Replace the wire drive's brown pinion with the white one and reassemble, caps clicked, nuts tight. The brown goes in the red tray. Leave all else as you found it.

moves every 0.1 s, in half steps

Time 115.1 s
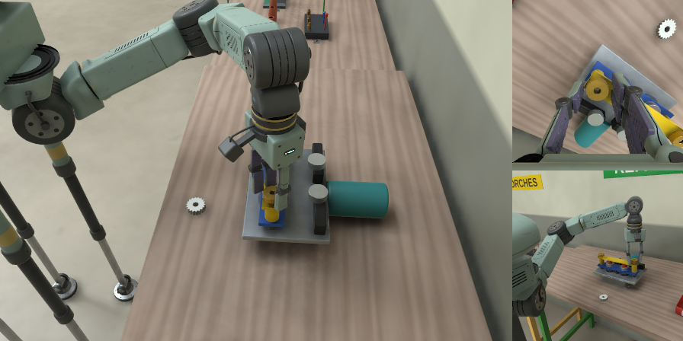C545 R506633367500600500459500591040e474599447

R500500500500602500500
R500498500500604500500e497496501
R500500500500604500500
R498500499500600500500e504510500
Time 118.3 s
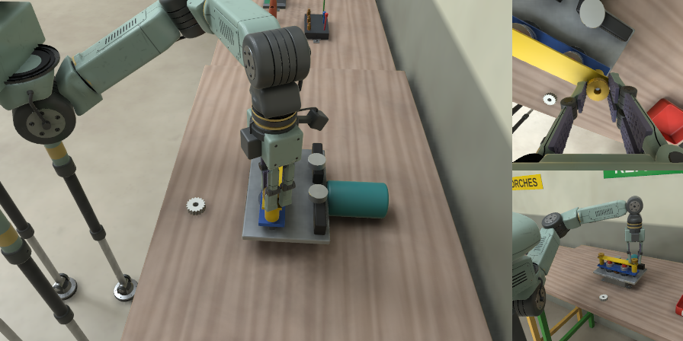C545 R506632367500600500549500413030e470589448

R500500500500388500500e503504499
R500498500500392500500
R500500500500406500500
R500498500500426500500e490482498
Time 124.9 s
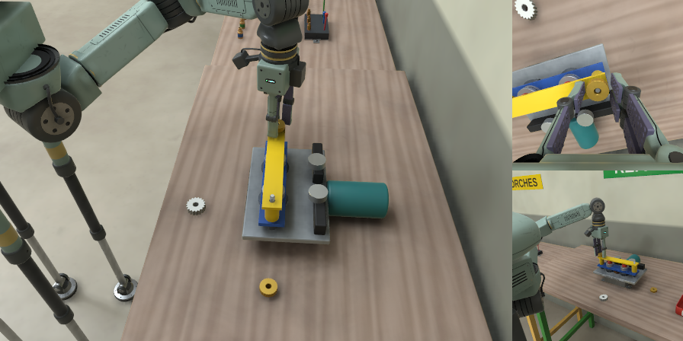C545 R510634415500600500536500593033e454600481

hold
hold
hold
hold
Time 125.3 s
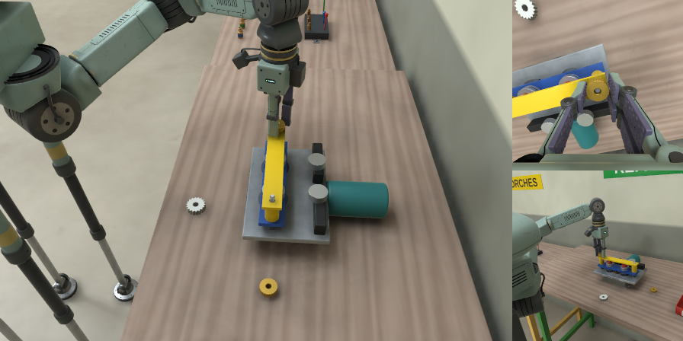C545 R510634415500600500536500593030e454600481

R500500500500496500490
R500500500500484500500
R500500500500464500500
R500500500500432500500
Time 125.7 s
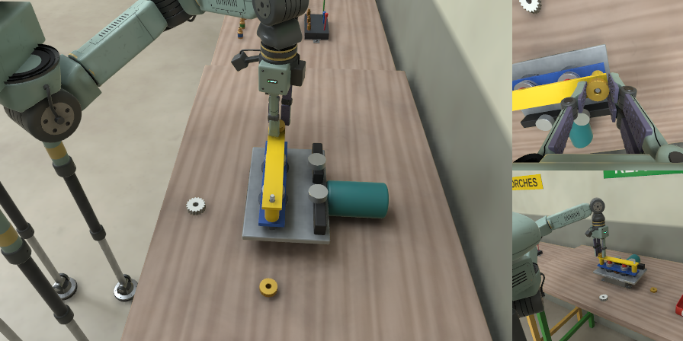C545 R510634415500600500523500597029e454599481

R500500500500404500500
R500500500500394500500
R500500500500390500500e479458493
R500500500500388500500e487472495
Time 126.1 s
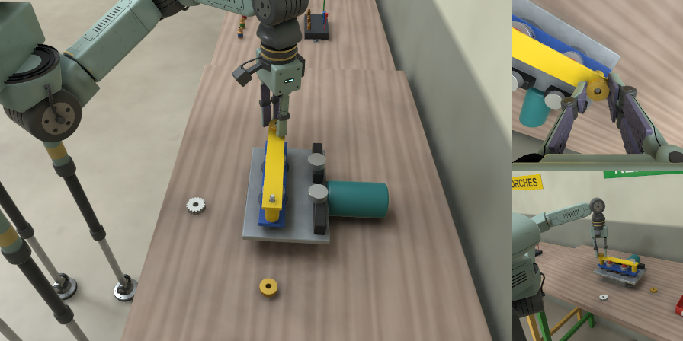C545 R510634415500600500450500586029e450591480

R500500500500388500500e494488498
R500500500500390500500e500500500
R500500500500388500500e500500500
R500500500500390500500e500500500
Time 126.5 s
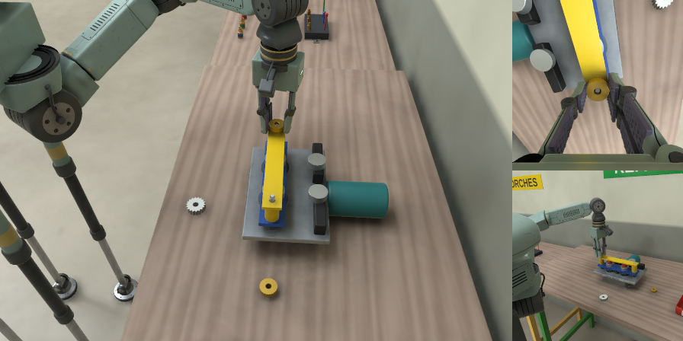C545 R510634415500600500402500520029e450590480

R500500500500388500500e498496499
R498500499500390500500e500500500
R498500499500388500500e500498500
R498500499500390500500e504508502
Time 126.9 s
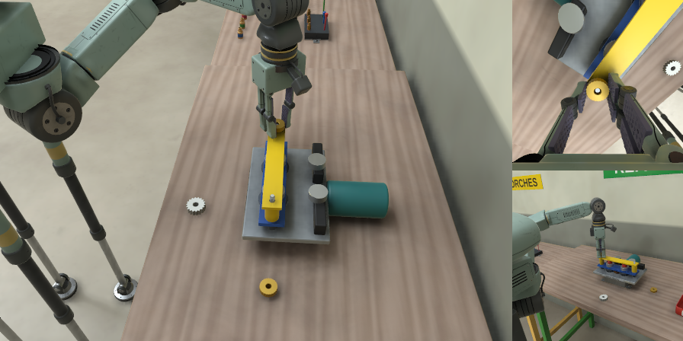C545 R510634415500600500419500441029e450590480

R498500499500388500500
R498500499500388500500e499502502
R498500499500390500500e499502502
R498500499500392500500e501504503
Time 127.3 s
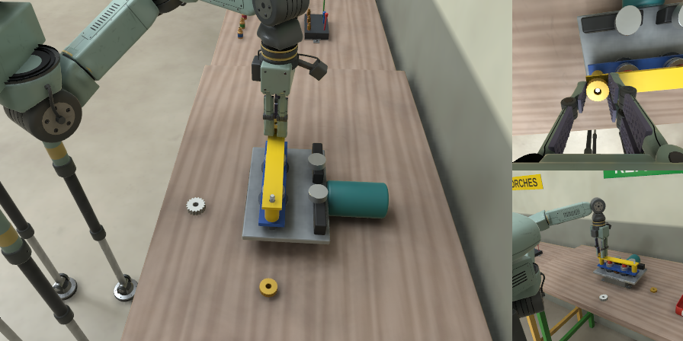C545 R510634415500600500491500400029e450590480

R498500499500392500500e497496501
R498500499498390499500e499502502
R498500499498388499500e499504502
R498500499500388500500e502506501
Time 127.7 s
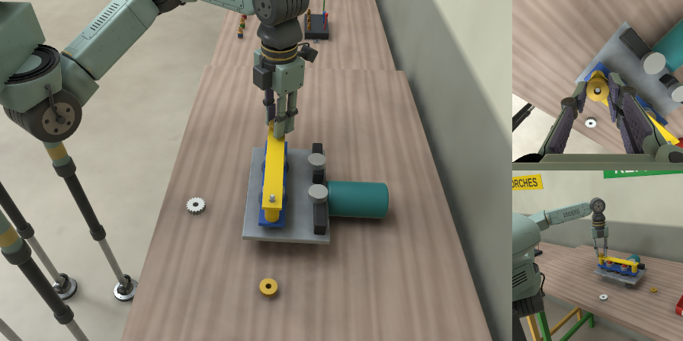C545 R510634415500600500567500426029e450590480

R498500499500392500500e499500502
R498500499500402500500e503508503
R498500499500420500500
R498500499498452499500
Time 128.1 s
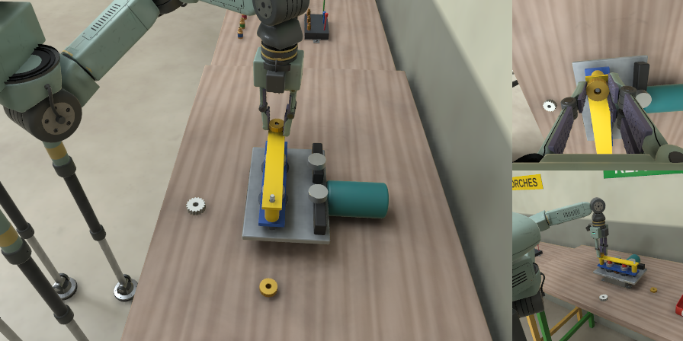C545 R510634415500600500599500489029e450590480

hold
hold
hold
R498500499500518500510
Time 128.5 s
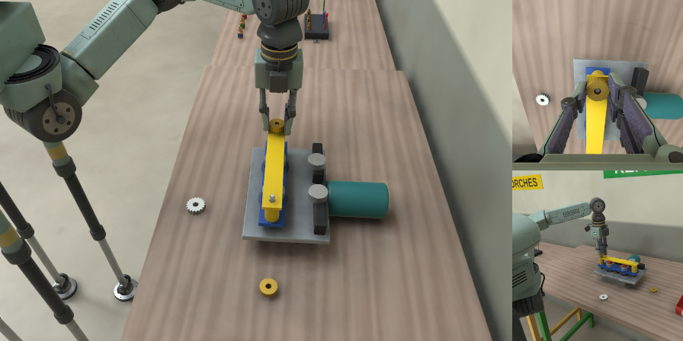C545 R510634415500600500600500496029e450589480

R498500499500538500500
R499500497500570500500
R503500499498598499500e520540504
R505500498498610499500
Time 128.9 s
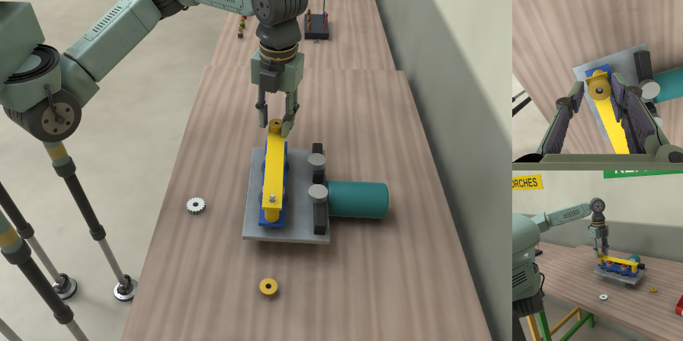C545 R510634415500600500587500451039e452594480

R503500499500614500500
R500500500501612498500e507510499
R500500500500610500500
R500500500500610500500e500500500
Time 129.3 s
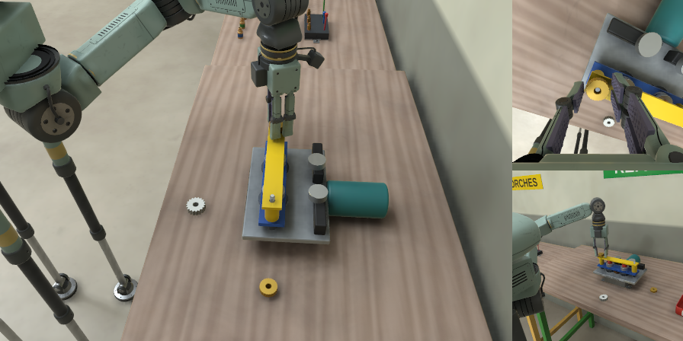C545 R510634415500600500521500402039e454599481

R500500500500612500500e497496501
R499500502500608500500e500500500
R500500500500608500500e500500500
R500500500500610500500e500500500
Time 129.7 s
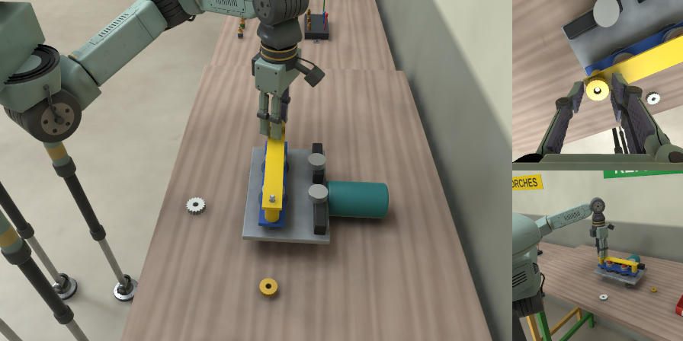C545 R510634415500600500441500419039e454599481

R500500500500610500500e496492500
R500500500500612500500
R500500500500610500500e500500500
R501502498500610500500e500502500
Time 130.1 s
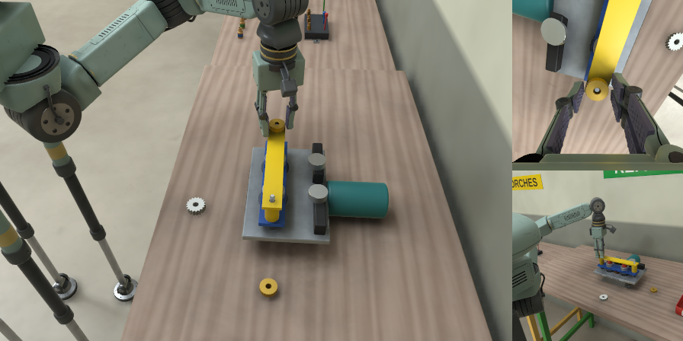C545 R510634415500600500400500490039e454599481

R500500500500608500500e500500500
R500500500500610500500e500500500
R500500500500610500500e497494501
R500500500500610500500e498496499
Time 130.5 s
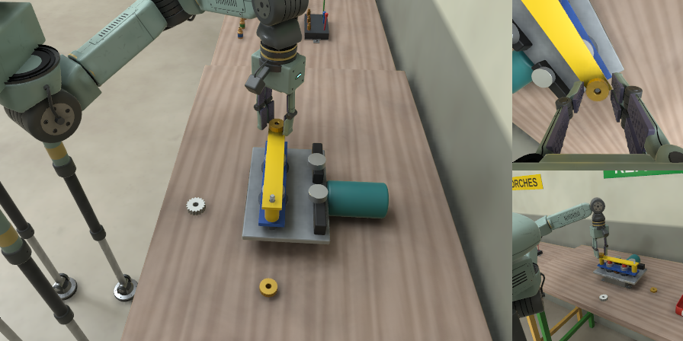C545 R510634415500600500426500567039e454598481

R500500500500608500500e503504499
R500500500500608500500e500500500
R500500500500608500500
R500500500500588500500e507512499
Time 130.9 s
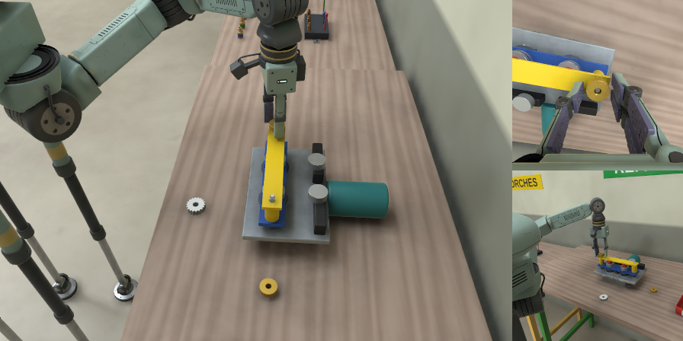C545 R510634415500600500498500600039e454599481

R500500500500566500490e496490498
R500500500500534500500e489478500
R500498500500504500500
R500500500500482500500
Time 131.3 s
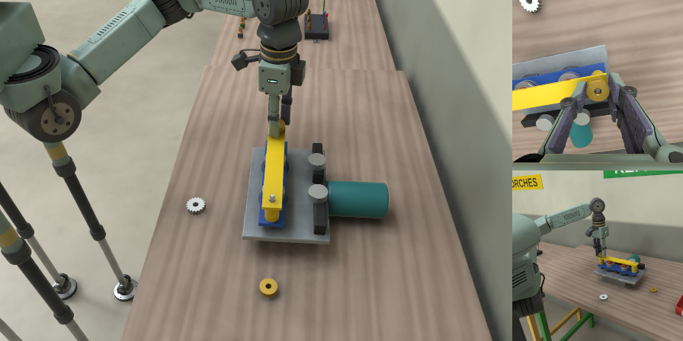C545 R510634415500600500527500596030e453597481

R500500500500462500497
R500500500500432500500
R500500500500404500500
R500500500500394500496
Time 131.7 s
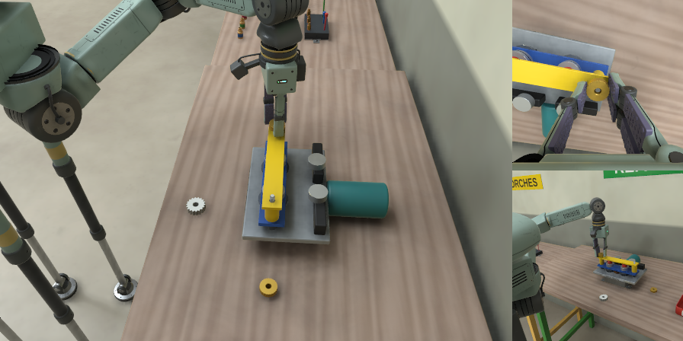C545 R510634415500600500479500598030e451593480

R500500500500390500508e491480496
R500500500500388500500e494488498
R500500500500388500500e500500500
R500500500500390500500e498496499
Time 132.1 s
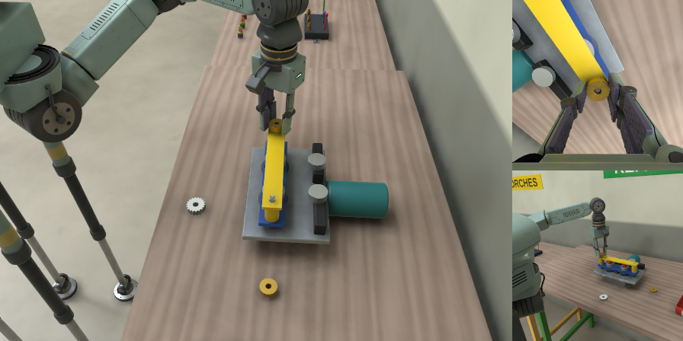C545 R510634415500600500413500550030e450590480

R500500500500390500500e502502501
R498500499500390500500
R498500499500388500500e500502500
R498500499500388500500e502506501
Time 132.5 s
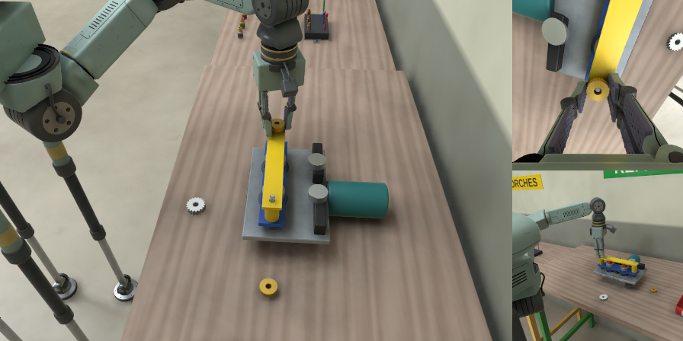C545 R510634415500600500405501469030e450589480

R498500499497390501500e504508502
R498500499498390499500e499500502
R498500499500390500500e502504501
R498500499499390502500e501498498
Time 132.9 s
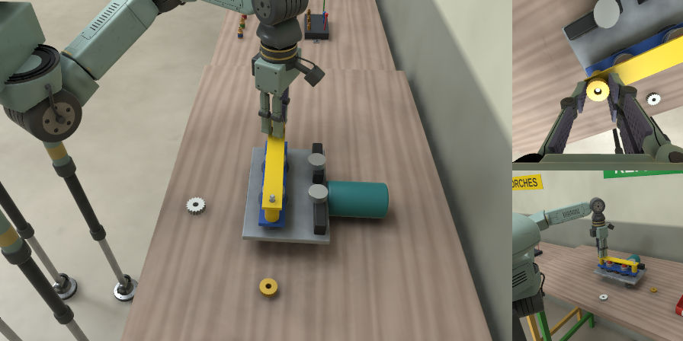C545 R510634415501600500459500409030e450590480

R498500499499390502500e500500500
R498500499500388500500e498498499
R498500499500388500500e500502500
R498500499500390500500e500498500
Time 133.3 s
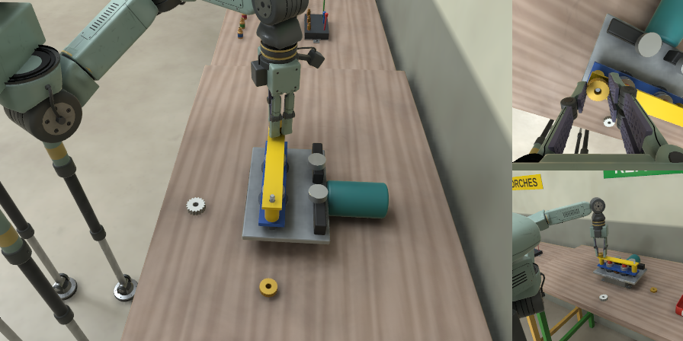C545 R510634415500600500540500409030e450590480

R498500499500390500500e502500501
R498500499500390500500e504506502
R501500498499392502500e503504499
R501500498499406502500
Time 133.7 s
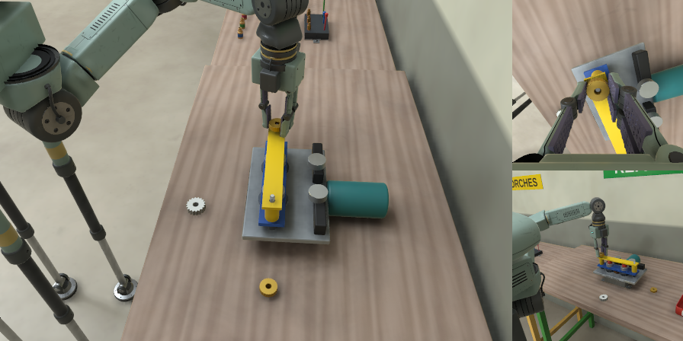C545 R510634415500600500595500467030e450590480

R500498500500426500500
R500498500501458498500
R500500500500486500500
hold
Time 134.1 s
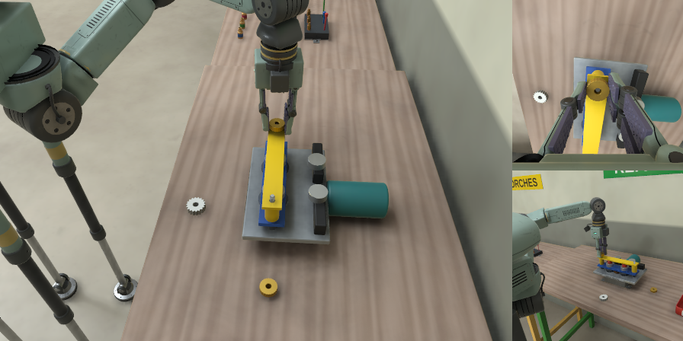C545 R510634415500600500600500502030e448587479

R500500500500500500500
R500500500500502500510
R500500500500516500500
R500500500500536500500e509520504
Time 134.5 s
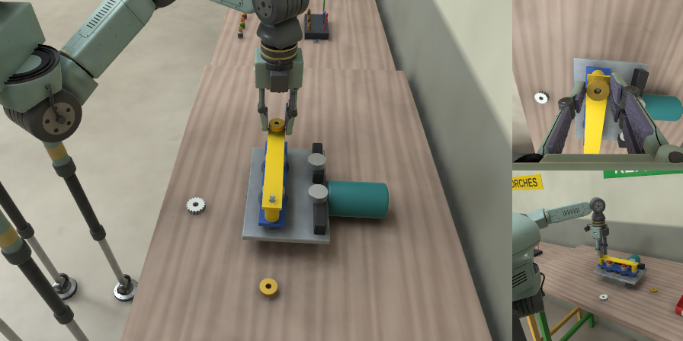C545 R510634415500600500600500497038e448587479

R500500500500568500500
R501500498500596500500
R500500500500608500500
R500500500500610500500
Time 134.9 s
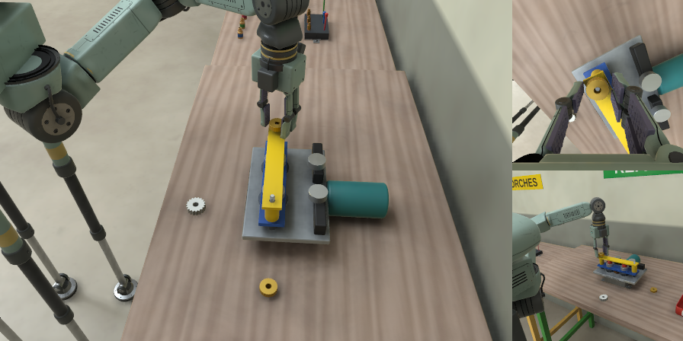C545 R510633415500600500579500438040e452594480

R500500500500612500500
R500500500500610500500e506512500
R500500500500610500500
R500500500500610500500e502504501
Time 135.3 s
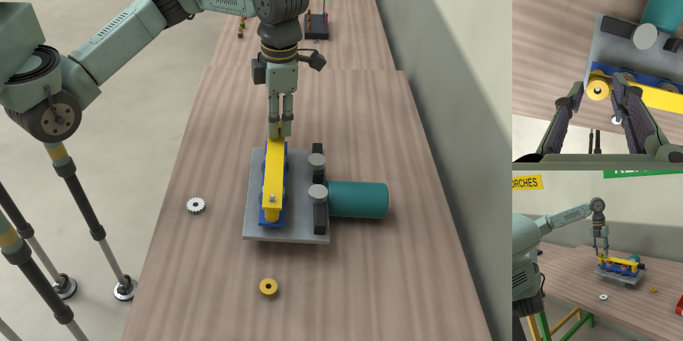C545 R510633415500600500506500400040e454599481

R500502500500610500500e497496501
R500500500500612500500e500500500
R500500500500612500500e500500500
R500500500500612500500
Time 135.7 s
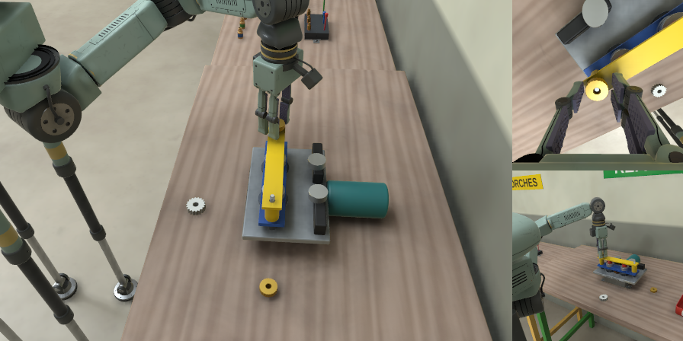C545 R510634415500600500430500429040e454599480

R500500500500608500500e497498501
R500500500500610500500e497496501
R500498500500612500500e496490500
R500500500500610500500
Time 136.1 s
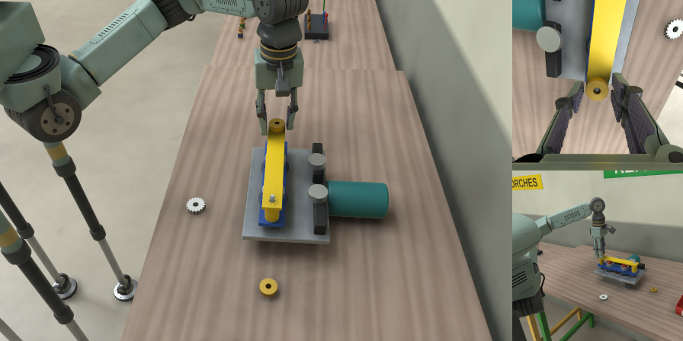C545 R510633415500600500400500505040e454598481

R500500500500608500500e497498501
R500502500500608500500e497496501
R500500500500608500500e502504501
R500500500500610500500e500500500
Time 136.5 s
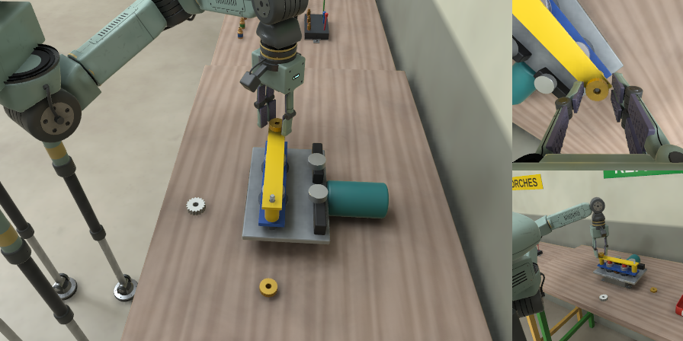C545 R510633415500600500436500577040e454599481

R500500500500610500500e501500498
R500500500500606500500e499494497
R500500500500594500500
R500500500500574500489
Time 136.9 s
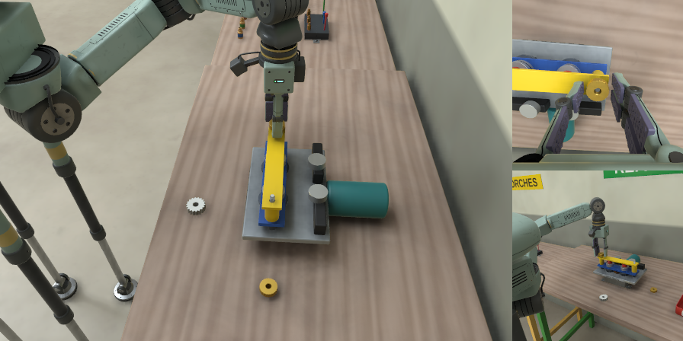C545 R510633415500600500509500600040e454599481

R500500500500540500500
R500500500500506500500
R500500500500482500500
R500500500500462500500e492482499
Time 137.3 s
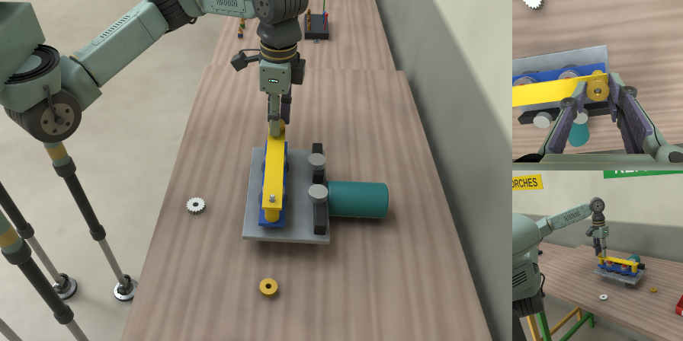C545 R510633415500600500521500598030e455600481

R500500500500432500497
R500500500500404500500
R500500500500392500496
R500500500500390500508
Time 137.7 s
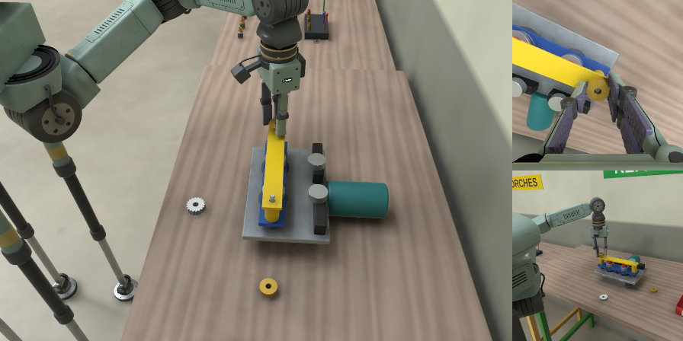C545 R510633415500600500458500591030e452594480

R500500500500388500500
R500500500500388500500e493484497
R500500500500388500500e502504501
R500500500499390502500e502502501
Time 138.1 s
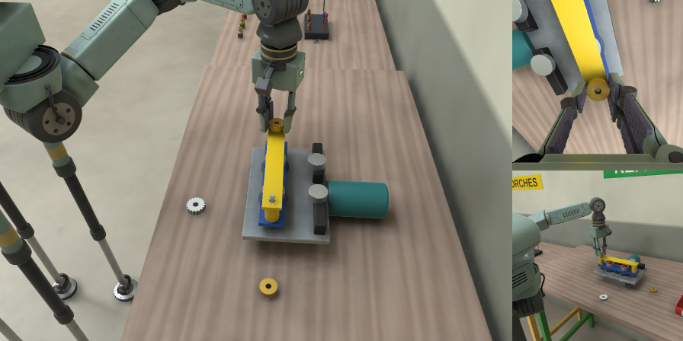C545 R510633415500600500404500529030e450590480

R500500500500388500500e500500500
R498500499500388500500e497498501
R498500499500388500500e500500500
R498500499500388500500e499500502
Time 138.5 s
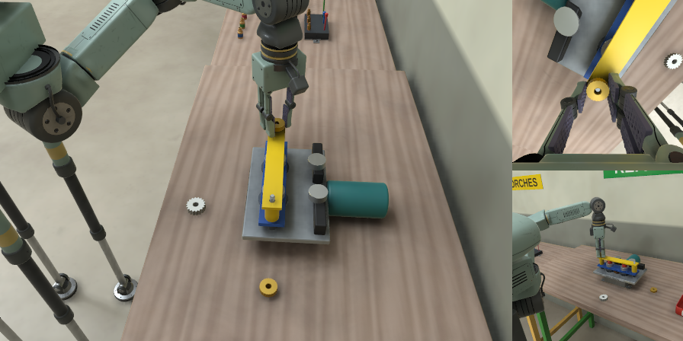C545 R510633415500600500415500448030e450590480

R498500499500392500500e500500500
R498500499500388500500e498498499
R498500499500388500500e504506502
R498500499500392500500e499500502
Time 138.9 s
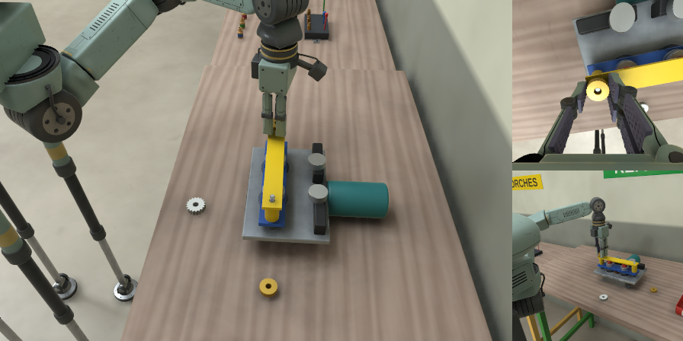C545 R510633415500600500481500402030e450590480

R498500499500390500500e502502501
R498500499500388500500e498496499
R498500499500390500500e500502500
R498500499500390500500e496496498
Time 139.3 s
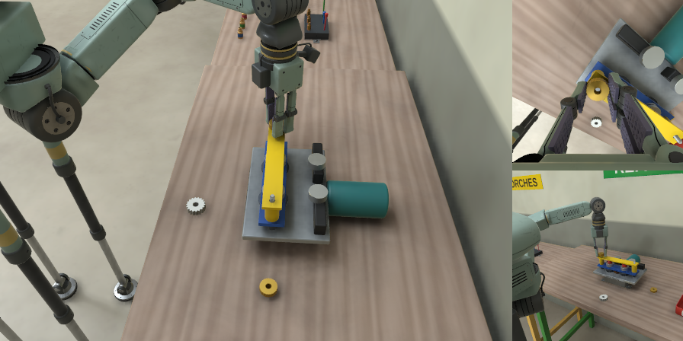C545 R510633415500600500560500420030e450590480

R500500500497388501500e500502500
R500500500500392500500e498496499
R500500500500406500500e502500501
R500500500500426500500e504506502
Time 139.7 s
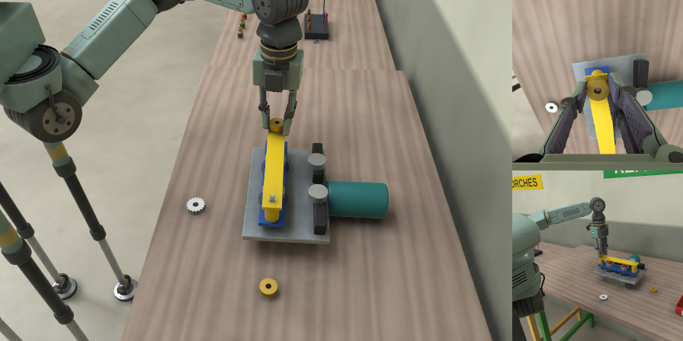C545 R510633415500600500599500486030e450589480

R500500500500458500500
R500500500500484500500
hold
hold
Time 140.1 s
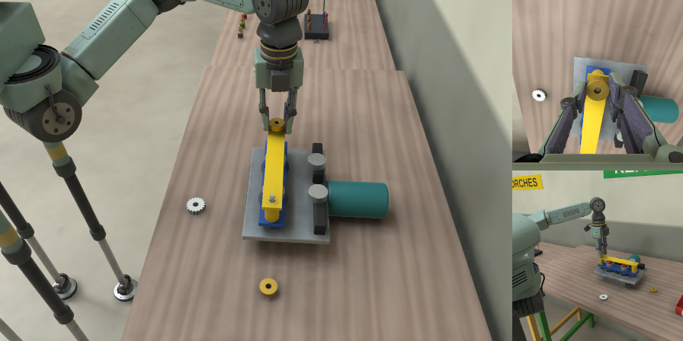C545 R510633415500600500600500505030e450590480

R500500500500516500510
R500500500500538500500
R500500500500566500500
R500500500500590500500e518536503
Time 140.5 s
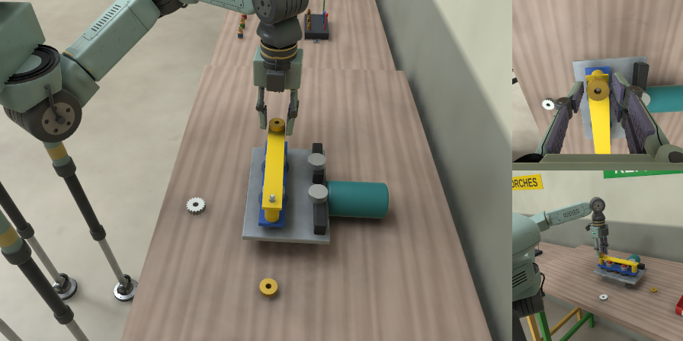C545 R510633415500600500597500477040e451592480

R500500500500602500500
R500500500500606500500
R500500500500604500500e504506500
R500500500500604500500
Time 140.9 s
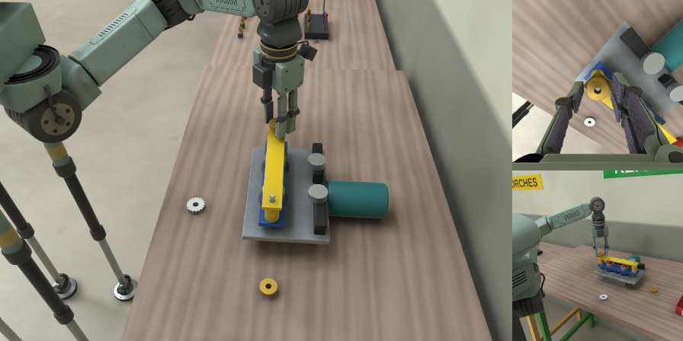C545 R510633415500600500553500415040e454598481

R500500500500602500500e500498500
R501502498500602500500e498496499
R500500500500602500500e500502500
R500500500500606500500e497498501
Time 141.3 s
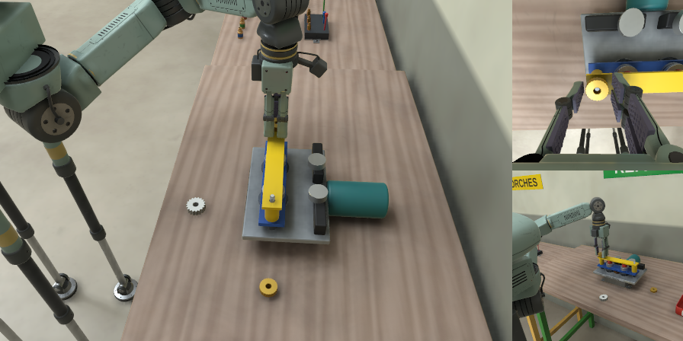C545 R510633415500600500478500402040e454598480

R500500500500606500500
R500500500500604500500e503502499
R500500500500604500500e500500500
R499500502500604500500e499502502
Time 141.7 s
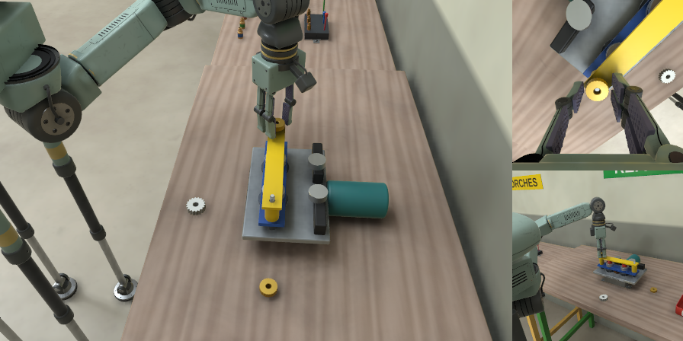C545 R510633415500600500415500447040e454598480

R500500500500604500500e497496501
R500500500500604500500
R500500500500606500500e497496501
R500500500500604500500
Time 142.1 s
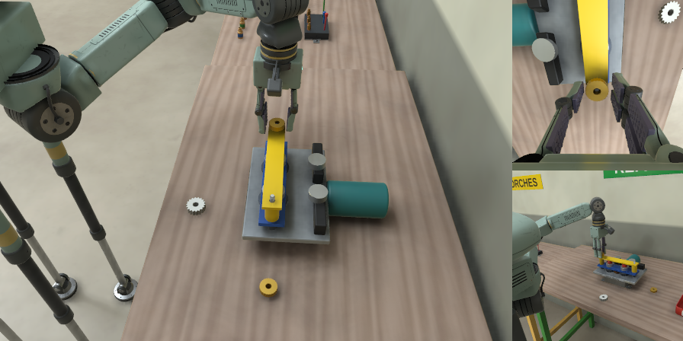C545 R510633415500600500403500523040e454599481

R500498500500604500500e498496499
R501502498500604500500e498496499
R500500500500606500500e500500500
R500500500500604500500e497498501
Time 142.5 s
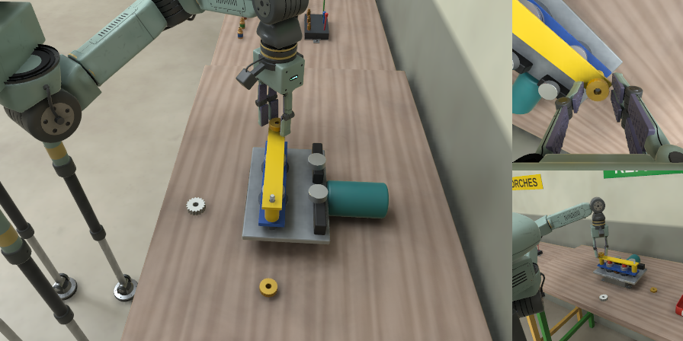C545 R510633415500600500448500585040e454599481

R500500500500602500500
R500500500500598500500e496492500
R500500500500582500500
R500498500500558500489
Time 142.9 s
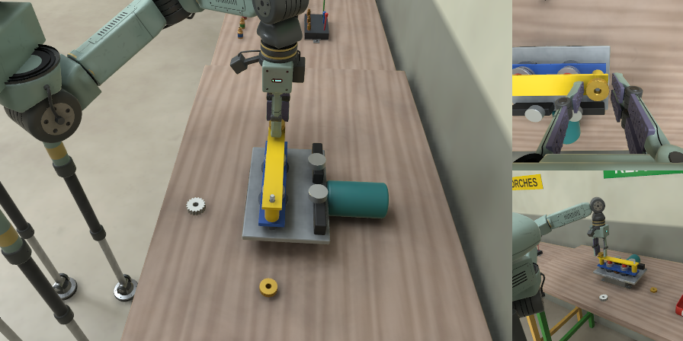C545 R510633415500600500516500599040e454598481

R500500500500530500500
R500502500500502500500
R500500500500480500500e494488500
R500500500500462500500
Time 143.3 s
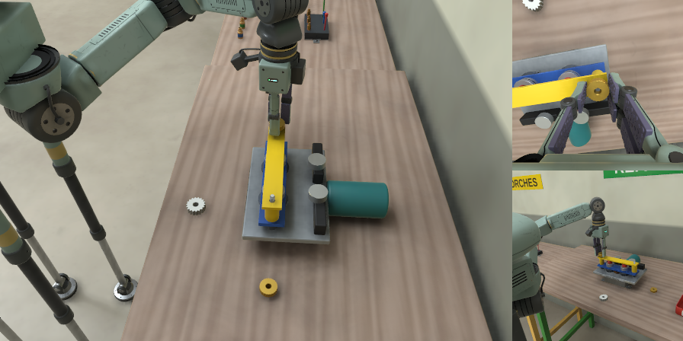C545 R510633415500600500523500597030e454598481

R500500500500432500500
R500500500500404500500
R500500500500392500500
R500500500500388500500
